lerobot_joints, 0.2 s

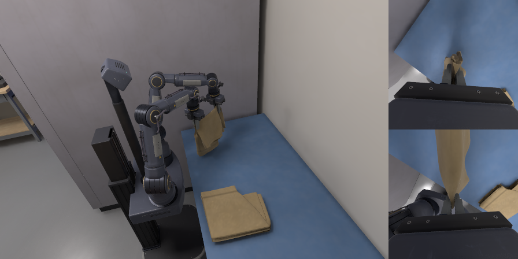R joints -78 36 -34 82 6 82 5, 321 108 289, 0 0 -100, 64 -77 0, 7. L joints -25 18 -21 84 -18 76 48, 484 243 282, 9 6 -99, 64 -77 1, 8. Torso joints 484. Base. Camera 234 -966 1049, 5 81 -58, 98 -17 -14
{"right_j1.pos": -78.2, "right_j2.pos": 36.2, "right_j3.pos": -34.5, "right_j4.pos": 82.3, "right_j5.pos": 5.8, "right_j6.pos": 81.7, "right_j7.pos": 5.4, "right_grip.pos": 6, "left_j1.pos": -25.3, "left_j2.pos": 18.2, "left_j3.pos": -20.9, "left_j4.pos": 83.7, "left_j5.pos": -17.9, "left_j6.pos": 76.5, "left_j7.pos": 48.1, "left_grip.pos": 7, "t1.pos": 483.8, "forward.pos": 0.0, "left.pos": 0.0, "turn_left.pos": 0.0}

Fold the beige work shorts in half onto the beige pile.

{"right_j1.pos": -82.4, "right_j2.pos": 35.5, "right_j3.pos": -36.1, "right_j4.pos": 84.3, "right_j5.pos": 7.0, "right_j6.pos": 81.6, "right_j7.pos": 14.3, "right_grip.pos": 5, "left_j1.pos": -26.8, "left_j2.pos": 16.9, "left_j3.pos": -19.3, "left_j4.pos": 86.2, "left_j5.pos": -19.4, "left_j6.pos": 75.6, "left_j7.pos": 44.4, "left_grip.pos": 4, "t1.pos": 484.2, "forward.pos": 0.0, "left.pos": -0.1, "turn_left.pos": 0.0}
